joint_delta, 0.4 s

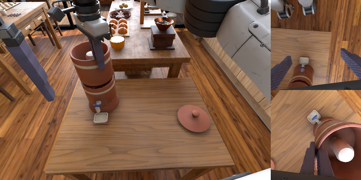R joints 108 -4 -107 44 115 -91 111, 572 0 291, 1 0 -100, 91 42 1, 7. L joints 130 43 -98 111 124 -98 68, 361 170 392, 0 0 -100, 0 100 0, 128. Torso joints 360. Base. Head -15 47. Camera 148 -21 588, 66 -18 -73, -26 -97 0

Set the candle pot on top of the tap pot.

R493518499543487531522493 L501501500503500500502500 B500500500 E500500
